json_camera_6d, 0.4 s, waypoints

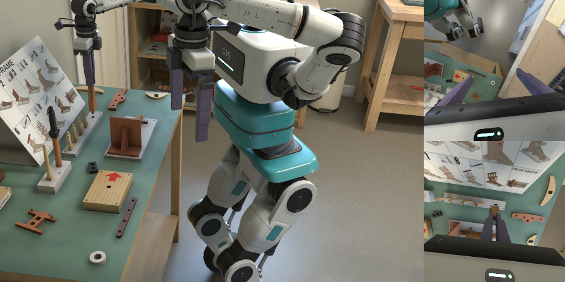R -417 -205 1601, -6 85 53, 11 -52 84, 9. L -49 -46 979, -6 84 53, 42 50 -76, 128. Base. Camera 864, 6 -84 -53
{"right": {"position": [-0.417, -0.205, 1.601], "rotation": [-0.993, -0.104, 0.061, 0.107, -0.524, 0.845], "gripper": 0.009}, "left": {"position": [-0.049, -0.046, 0.979], "rotation": [0.908, -0.179, 0.379, 0.415, 0.504, -0.757], "gripper": 0.128}, "base": [0.000, 0.000, 0.000]}

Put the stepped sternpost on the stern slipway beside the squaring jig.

{"right": {"position": [-0.315, -0.213, 1.476], "rotation": [-0.993, -0.104, 0.060, 0.106, -0.527, 0.843], "gripper": 0.000}, "left": {"position": [-0.049, -0.046, 0.978], "rotation": [0.908, -0.179, 0.379, 0.415, 0.504, -0.757], "gripper": 0.128}, "base": [0.000, 0.000, 0.000]}
